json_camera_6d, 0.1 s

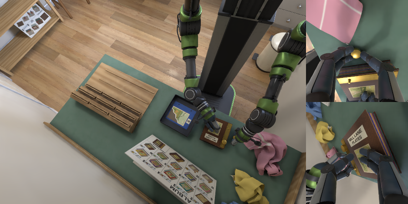R 337 151 925, 47 78 41, -31 -29 90, 13, tips 0 -16 146, 12 14 147, -12 14 147. L 458 199 936, 12 35 93, -67 72 -19, 15, tips 0 16 145, 12 -16 147, -12 -16 146. Base. Camera 1011, -12 -35 -93
{"right": {"position": [0.337, 0.151, 0.925], "rotation": [-0.824, 0.556, -0.109, -0.315, -0.289, 0.904], "gripper": 0.013, "thumb": [0.000, -0.016, 0.146], "index": [0.012, 0.014, 0.147], "middle": [-0.012, 0.014, 0.147]}, "left": {"position": [0.458, 0.199, 0.936], "rotation": [0.733, 0.601, -0.318, -0.670, 0.719, -0.187], "gripper": 0.015, "thumb": [0.000, 0.016, 0.145], "index": [0.012, -0.016, 0.147], "middle": [-0.012, -0.016, 0.146]}, "base": [0.000, 0.000, 0.000]}

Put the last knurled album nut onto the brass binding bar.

{"right": {"position": [0.339, 0.153, 0.939], "rotation": [-0.823, 0.558, -0.103, -0.306, -0.284, 0.909], "gripper": 0.030, "thumb": [0.000, -0.016, 0.146], "index": [0.012, 0.032, 0.150], "middle": [-0.012, 0.032, 0.150]}, "left": {"position": [0.456, 0.197, 0.927], "rotation": [0.733, 0.601, -0.317, -0.670, 0.719, -0.186], "gripper": 0.000, "thumb": [0.000, 0.003, 0.140], "index": [0.012, -0.004, 0.143], "middle": [-0.012, -0.006, 0.143]}, "base": [0.000, 0.000, 0.000]}
